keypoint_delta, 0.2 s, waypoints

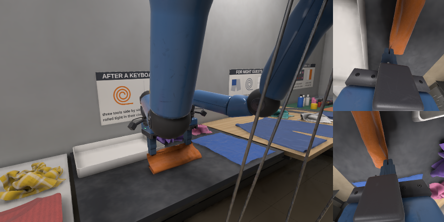R 91 316 804, 0 100 0, -51 0 86, 2. L -72 316 706, 0 100 0, 51 0 -86, 2. Base. Camera 388, -1 20 98, 100 4 0

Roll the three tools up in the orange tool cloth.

R496511506503499496499499504 L495511507502500497498499505
